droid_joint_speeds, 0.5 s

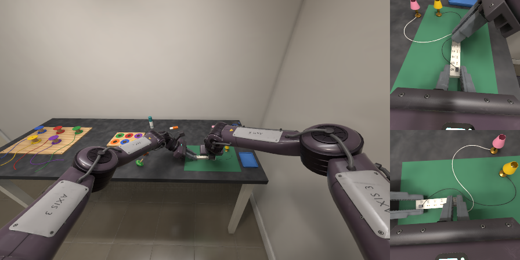R joints 97 14 -116 71 -49 -14 145, 689 -65 36, 55 2 -83, 5 -100 0, 7. L joints 82 11 -122 34 -9 59 70, 688 18 19, 3 -79 -61, -100 -3 0, 19. Torso joints 651. Camera 143 2 579, 82 2 -57, 2 -100 0

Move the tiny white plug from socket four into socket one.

[0.00, -0.02, -0.05, -0.01, 0.04, 0.01, 0.02, 1.00, -0.01, -0.01, 0.00, -0.01, 0.00, 0.01, 0.00, 0.93, 0.001]
